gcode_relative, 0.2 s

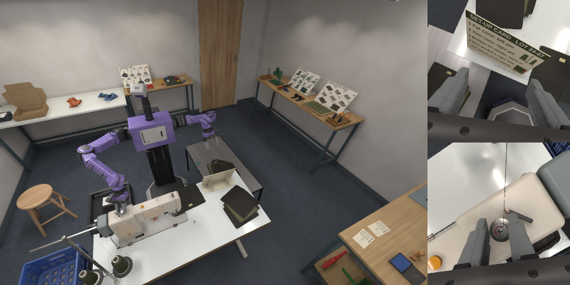R 646 -308 274, 40 -15 -91, -35 -94 0, 28. L 407 401 373, 41 11 -91, 26 -96 0, 80. Base. Camera 1410 -25 1359, -69 30 -66, 39 92 1

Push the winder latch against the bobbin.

T1 G91 G1 X1.0 Y-10.6 Z4.8 A0.0 B0.0 C6.2 S28.3
